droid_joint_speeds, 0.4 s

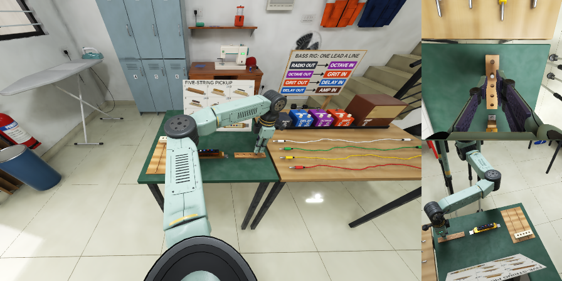R joints -9 96 86 87 84 95 19, 686 -323 55, -1 0 -100, -99 14 1, 18. Torso joints 619. Base. Camera 239 -13 549, 73 -12 -67, -16 -99 0

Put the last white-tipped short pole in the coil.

[-0.01, -0.03, 0.03, 0.02, 0.03, -0.03, 0.00, 0.85, 0.000, 0.000, 0.000, 0.000]
